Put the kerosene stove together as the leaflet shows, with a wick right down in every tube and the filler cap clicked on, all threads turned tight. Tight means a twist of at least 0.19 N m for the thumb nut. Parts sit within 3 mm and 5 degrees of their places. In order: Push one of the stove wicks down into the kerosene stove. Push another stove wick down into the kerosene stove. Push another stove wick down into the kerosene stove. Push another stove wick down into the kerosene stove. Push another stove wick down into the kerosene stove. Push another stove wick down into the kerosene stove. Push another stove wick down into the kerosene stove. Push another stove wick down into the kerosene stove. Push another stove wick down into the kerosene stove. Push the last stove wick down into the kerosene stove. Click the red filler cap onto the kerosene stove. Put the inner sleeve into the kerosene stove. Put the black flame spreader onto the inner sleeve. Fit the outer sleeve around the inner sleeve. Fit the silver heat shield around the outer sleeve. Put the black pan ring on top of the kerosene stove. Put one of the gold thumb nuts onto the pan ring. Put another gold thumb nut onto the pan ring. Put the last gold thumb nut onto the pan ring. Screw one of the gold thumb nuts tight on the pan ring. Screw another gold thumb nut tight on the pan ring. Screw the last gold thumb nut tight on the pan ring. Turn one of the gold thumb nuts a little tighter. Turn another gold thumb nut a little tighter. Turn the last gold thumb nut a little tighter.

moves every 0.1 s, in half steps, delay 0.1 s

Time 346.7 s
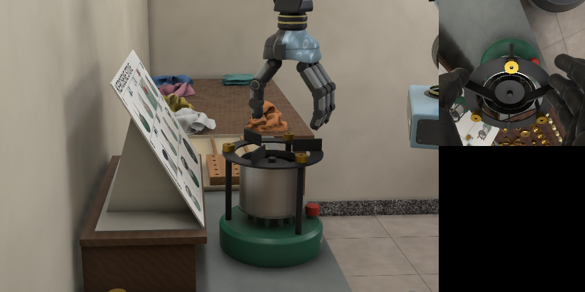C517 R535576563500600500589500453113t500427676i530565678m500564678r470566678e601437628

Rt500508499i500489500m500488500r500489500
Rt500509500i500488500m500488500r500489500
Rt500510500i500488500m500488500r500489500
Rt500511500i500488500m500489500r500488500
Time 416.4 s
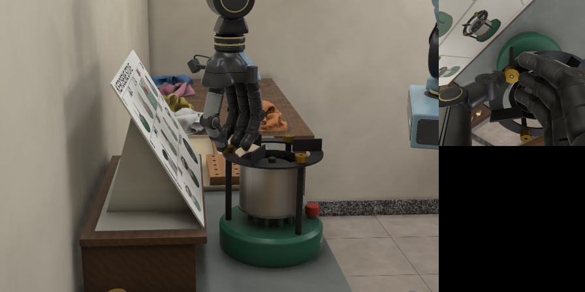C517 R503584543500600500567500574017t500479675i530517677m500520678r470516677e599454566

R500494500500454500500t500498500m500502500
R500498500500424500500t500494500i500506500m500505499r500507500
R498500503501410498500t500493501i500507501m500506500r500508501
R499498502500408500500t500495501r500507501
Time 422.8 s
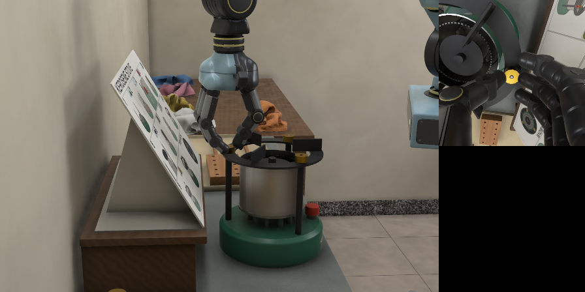C517 R503584543500600500401500488016t500480676i530516677m500519678r470516678e586450589

R500502500502590501500
R500502500502590501500m500496499
R500502500500590500500r500499500
R499502502500590500500
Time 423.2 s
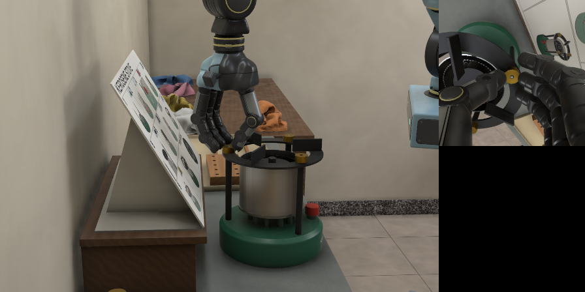C517 R503584542500600500415500552016t500480675i530516677m500519678r470516678e589451583

R502502501502590501500
R502502501502590501500
R502502501500590500500
R502502501500590500500
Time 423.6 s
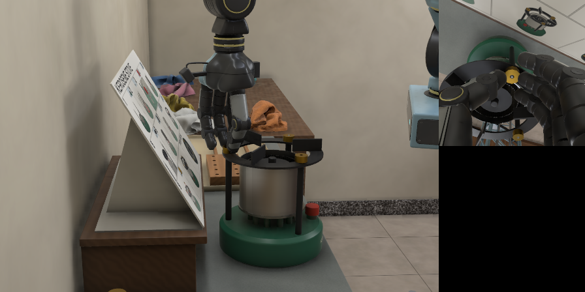C517 R503585542500600500466500594016t500480676i530516677m500519678r470515678e593452577

R502502501502590501500
R502502501502590501500e520510460
R502502501500590500500
R500502500500582500500t500502500
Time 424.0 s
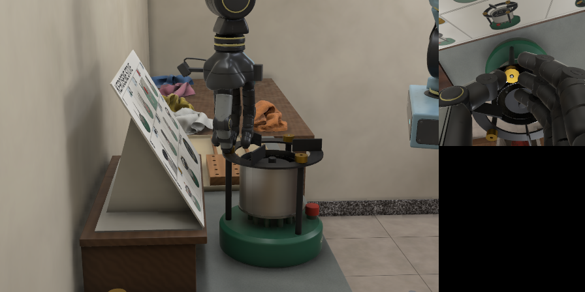C517 R503584542500600500532500595015t500480675i530516677m500519678r470515678e597453570

R499502502502556501500t500501500m500500501
R500500503502526501500t500499500m500502500
R502496501501502498500t500498500i500501500m500502500r500501500
R499494502501492498500t500497500i500502500m500502500r500502500
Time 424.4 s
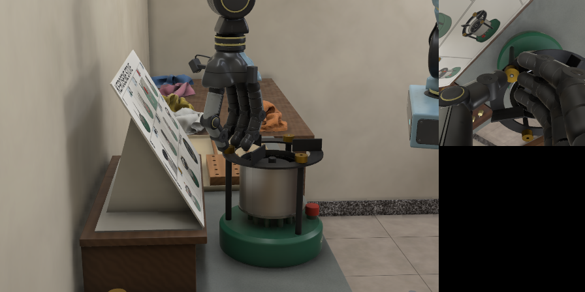C517 R503584542499600500569501572014t500481675i530516677m500518678r470515678e599454566

R499496502500492500500m500502500
Rt500494500i500506500m500505500r500507500
Rt500493500i500508500m500507500r500509500
Rm500505500
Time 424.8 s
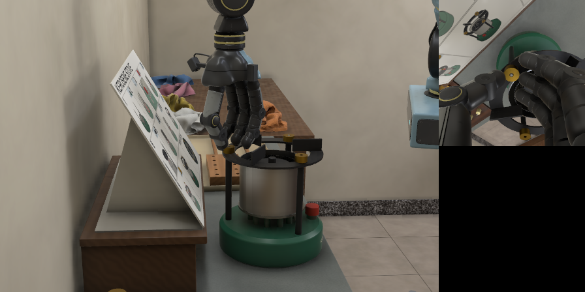C517 R503583543500600500566500575020t500478675i530519677m500521678r470518678e599454566

hold
R500494500500494500500
R500476500500470500500
R503460500500444500500
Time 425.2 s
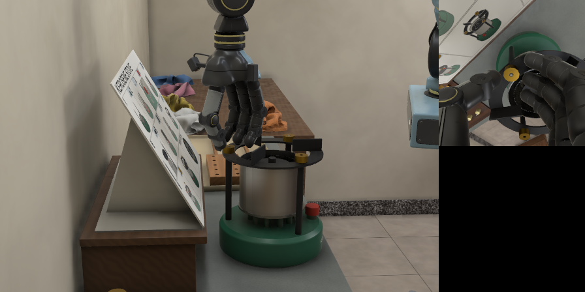C517 R503583543500600500565500576030t500472676i530525678m500526678r470525678e599454567

R514460495500422500500
R524470488500408500500
R535486481501400498500
R540496478501398498500
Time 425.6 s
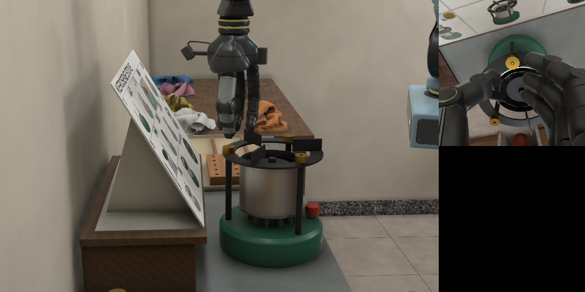C517 R505576541499600500516500599030t500472675i530526678m500526678r470526678e601449574

R541500476498400499500
R543502477498400499500
R543500477498400499500
R544500476501400498500
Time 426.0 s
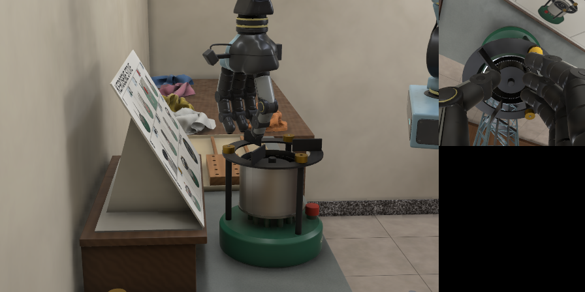C517 R514575536499600500444500583030t500472675i530526678m500526678r470526678e602445581

R543500477501400498500e511490516
R543502477498400499500
R543502477498400499500
R541500479500400500500
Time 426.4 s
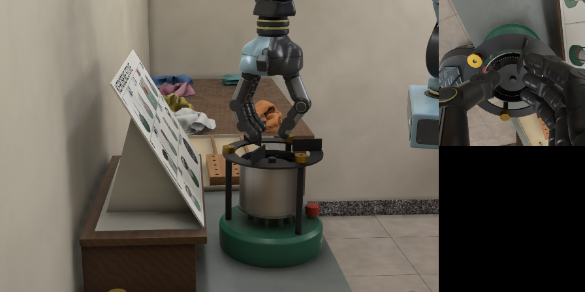C517 R524576531500600500402500522031t500472675i530526678m500526678r470526678e604443585

R543500477501400498500
R541502476501402498500
R535502481498416499500
R528500486498436499500
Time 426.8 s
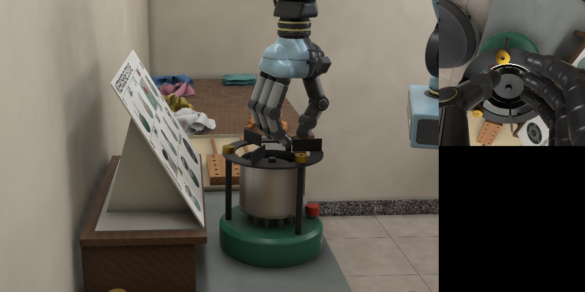C517 R532576526499600500413500450031t500472675i530526678m500526678r470526678e605442589

R516498492501466498500
hold
R500500500500500500500
hold
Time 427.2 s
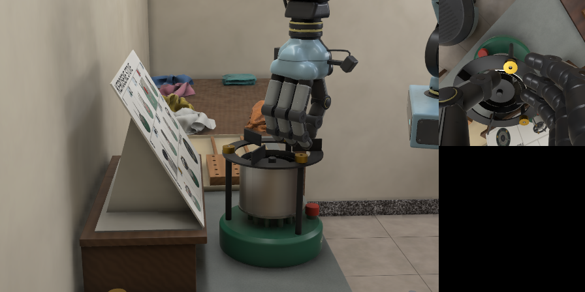C517 R536576524500600501432500426031t500472675i530526678m500526678r470526678e605441590

hold
R500516500
R499534502
R500540503
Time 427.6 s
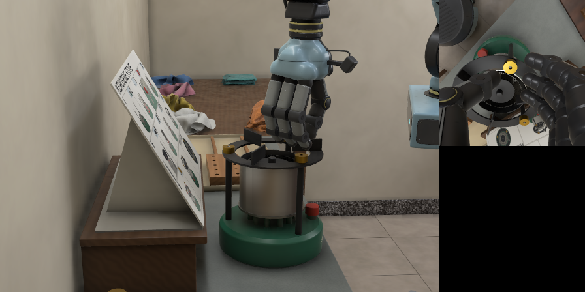C517 R536577524500600500432500427031t500472675i530526678m500526678r470526678e604441590

R502538501
R502530501
R502520501
hold
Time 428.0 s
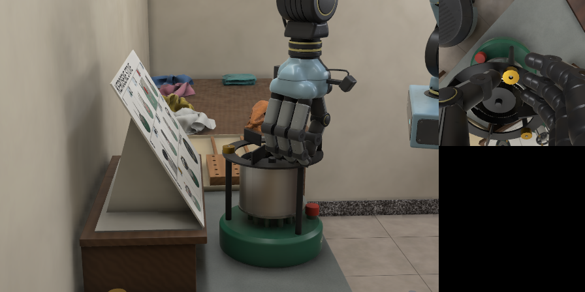C517 R536585525500600500432500427031t500472675i530526678m500526678r470526678e601444588

hold
Rt500499501
hold
Rt500500501m500499501r500499501
R498496499t500504500i500496500m500496500r500496500
R500492497
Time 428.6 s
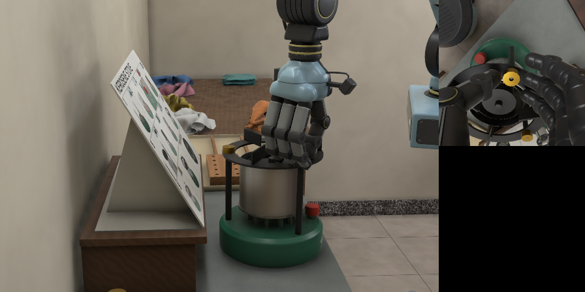C517 R537586525500600500432500427030t500473676i530526678m500526678r470526678e601444587

R501492498498502499500t500505500m500495500r500495500
R500494500498510499500t500499500i500496500m500495500r500495500
R499498502500540500500t500499500i500496500m500495500
R499500502502572501500r500497500
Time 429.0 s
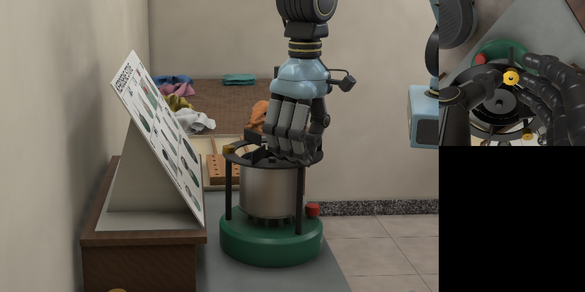C517 R537584525500600500430500429022t500475676i530521678m500521678r470520678e601443588

R502500501500586500500t500503499i500501500m500499500r500500499e521500476
R502500501500588500500t500506498i500501500m500498499r500499499
R502500501500588500500t500509497i500499499m500496498r500498499
R500500500502590501500t500509497i500497499m500495498r500497499
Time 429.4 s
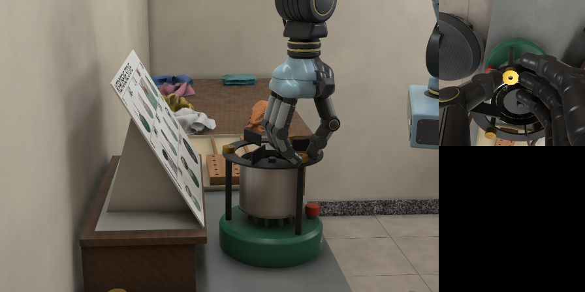C517 R536584525500600500402500480021t500475676i530520678m500520678r470518677e605443584

R500498500502590501500t500507498
R500498500499588502500
R499500502499588502500m500494498r500499500
R499500502500588500500
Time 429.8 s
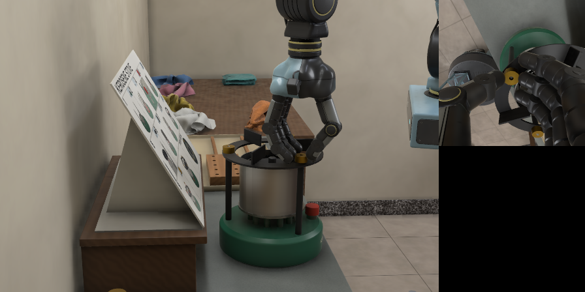C517 R537584525500600500415500552018t500478675i530517677m500520678r470515676e610443579

R499500502502590501500
R499500502502590501500
R502500501500588500500
R500500500500588500500
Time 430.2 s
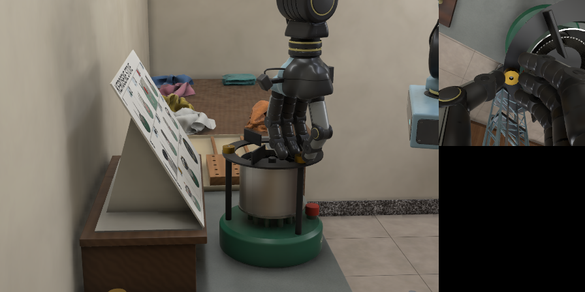C517 R537584525500600500458500591018t500478675i530517677m500519678r470515676e612444576

R502500501502590501500
R502500501502590501500e526508469
R500500500500588500500m500493498
R500500500500582500500t500504499m500495498
